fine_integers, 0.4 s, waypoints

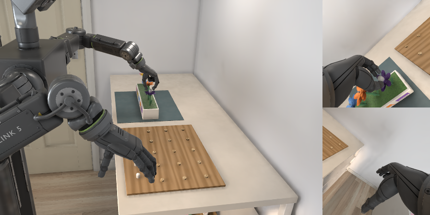R 360 -440 286, 0 0 -100, 100 0 0, 81, tips 13 -10 103, 18 89 104, 3 90 105, -11 90 102, -24 88 86. L 452 383 154, 0 0 -100, -100 -9 0, 20, tips 12 -23 105, 20 -55 105, 5 -56 105, -8 -34 55, -18 -33 50. Base. Camera 376 -924 661, 9 90 -42, 100 -8 4
36014,-43979,28616,-22195,-22202,16,8060,1253,-1035,10329,1775,8898,10427,330,8962,10528,-1055,8990,10218,-2367,8784,8576,45190,38288,15387,-23227,21135,-4,1962,1227,-2320,10476,2015,-5521,10508,546,-5563,10505,-809,-3413,5512,-1826,-3306,4980,0,0,0

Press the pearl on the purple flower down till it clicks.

36005,-43976,28613,-22198,-22208,7,8060,1252,-1034,10329,1776,8898,10428,330,8961,10529,-1056,8989,10218,-2368,8783,8577,45231,38337,14542,-23222,21131,-8,1949,1219,-2304,10477,2040,-5614,10559,517,-5526,10488,-810,-3414,5519,-1796,-3310,4914,2,-3,-1
